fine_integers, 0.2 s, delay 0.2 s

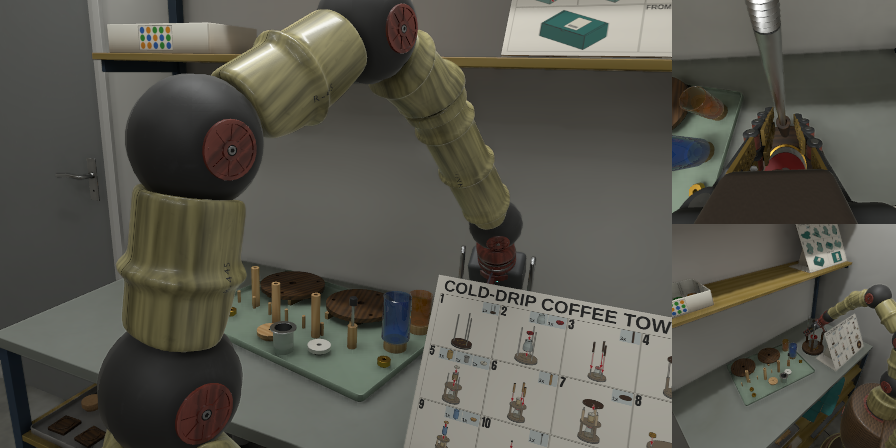R 644 -372 944, 58 -16 -80, -27 -96 0, 31. Base. Camera -361 -225 1397, 94 17 -28, 19 -98 2
64449,-37230,94350,28749,-3902,9647,3115,0,0,0

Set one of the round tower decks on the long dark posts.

64404,-37264,97454,28778,-3916,9613,7119,7,-4,1
